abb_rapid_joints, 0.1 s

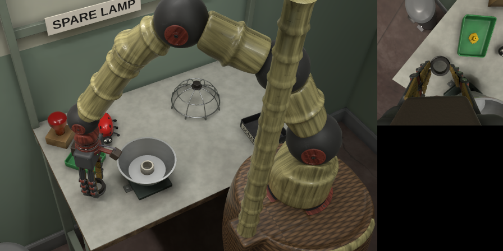R joints -54 29 30 91 -1 30 5, 365 460 53, 0 -1 -100, 77 -64 1, 55. Torso joints 262. Camera -504 625 1241, 60 -32 -74, -43 -90 4
MoveAbsJ [-54.1,28.7,30.0,91.1,-0.8,30.2,4.7], vmax, fine, tool0;
g_MoveTo 54.9;
Set_torso [262.0];

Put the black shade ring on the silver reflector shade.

MoveAbsJ [-54.0,25.2,28.6,92.5,-0.4,33.9,-2.1], vmax, fine, tool0;
g_MoveTo 51.2;
